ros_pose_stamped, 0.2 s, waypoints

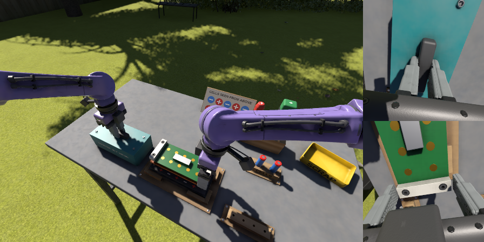R 380 -68 103, 0 0 -100, 91 -41 0, 94. L 531 268 92, 0 0 -100, 91 -41 0, 19. Base. Head 3 45. Camera 131 4 571, 70 3 -71, 5 -100 0
right_pose: {position: {x: 0.3796, y: -0.0682, z: 0.1029}, orientation: {x: -0.839, y: -0.545, z: 0.000, w: 0.000}}
right_gripper: {position: 0.0940}
left_pose: {position: {x: 0.5306, y: 0.2682, z: 0.0920}, orientation: {x: -0.840, y: -0.543, z: 0.000, w: 0.000}}
left_gripper: {position: 0.0194}
base: {forward: 0.0000, left: 0.0000, turn_left: 0.000}
head: {pan: 0.048, tilt: 0.793}

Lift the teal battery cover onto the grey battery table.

right_pose: {position: {x: 0.3796, y: -0.0684, z: 0.1030}, orientation: {x: -0.839, y: -0.544, z: 0.000, w: 0.000}}
right_gripper: {position: 0.0780}
left_pose: {position: {x: 0.5308, y: 0.2672, z: 0.0918}, orientation: {x: -0.840, y: -0.543, z: -0.001, w: 0.000}}
left_gripper: {position: 0.0594}
